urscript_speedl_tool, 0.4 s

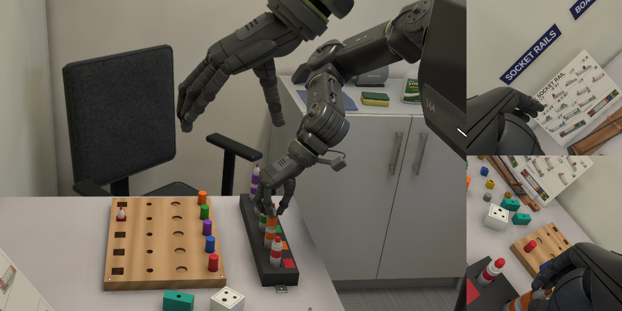R 126 602 1003, -1 100 0, -94 -1 -35, 11, tips 12 26 105, 20 48 106, 5 52 106, -8 34 54, -18 33 48. L 17 233 577, 0 100 0, 99 0 13, 81, tips 13 10 103, 18 -89 104, 3 -90 105, -11 -90 102, -24 -88 86. Base. Camera 720, 3 43 90, 100 -7 0

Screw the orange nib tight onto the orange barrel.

speedl(in_tool([0.001, -0.005, 0.005, 0.00, 0.00, -1.73]), a=5) # right
rq_move(165) # right
set_thumb([0.001, -0.023, 0.001]) # right
set_index([0.000, 0.029, 0.000]) # right
set_middle([0.000, 0.020, 0.000]) # right
set_ring([0.000, 0.000, 0.000]) # right
set_little([0.000, 0.000, 0.003]) # right
speedl(in_tool([0.001, 0.000, 0.000, 0.00, 0.00, 0.00]), a=5) # left
rq_move(0) # left
set_thumb([0.000, 0.000, 0.000]) # left
set_index([0.000, 0.000, 0.000]) # left
set_middle([0.000, 0.000, 0.000]) # left
set_ring([0.000, 0.000, 0.000]) # left
set_little([0.000, 0.000, 0.000]) # left
set_base([0.000, 0.000, 0.000])
